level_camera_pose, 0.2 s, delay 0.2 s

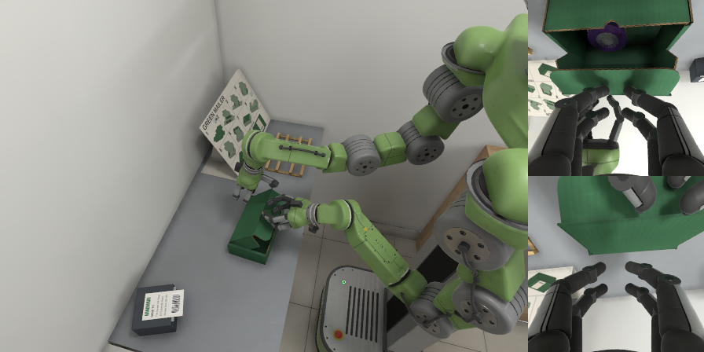R -70 842 633, -20 97 10, -38 1 -92, 26, tips 18 -21 146, 18 21 147, -18 21 147, -18 -21 147. L 13 840 556, -78 50 37, -43 0 -90, 19, tips 19 17 147, 18 -17 147, -18 -17 146, -18 17 147. Base. Camera 1016, -1 77 64, 100 1 0
R482710408480597510462501408026t500500500i500500500m500500500r500500500 L503710389422550537457500410019t500500500i500500500m500500500r500500500 B500500500

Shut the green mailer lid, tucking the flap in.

R477723400490599503468500405026 L504711388420547538457500410019t499500499m500499500
